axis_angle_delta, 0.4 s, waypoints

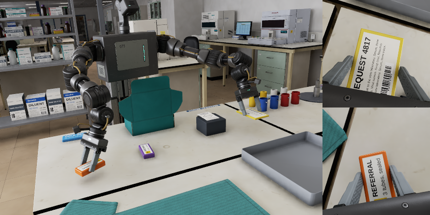R 669 -495 61, 13 -45 -88, -96 -28 0, 51. L 761 342 118, 46 -5 -89, -12 -99 0, 89. Base. Camera 1625 -713 587, -82 49 -31, 53 85 -6

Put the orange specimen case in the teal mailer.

right position: -0.4 -0.2 0.4; rotation: 0.58 -0.16 -0.80 0.6; gripper: 4.8
left position: -0.5 -0.2 0.4; rotation: -0.72 -0.56 -0.41 0.8; gripper: 8.6
base: -8.0 0.2 -3.5
